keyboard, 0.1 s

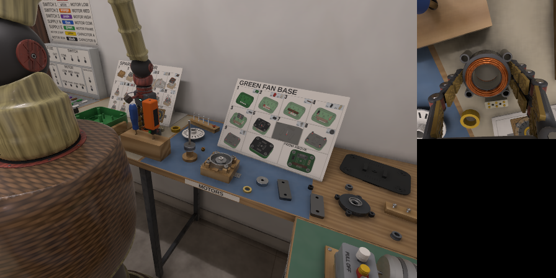R -257 450 885, 0 100 0, -79 0 62, 78. Base. Camera 484, 1 48 88, 100 -3 0

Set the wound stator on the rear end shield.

> r6 x10
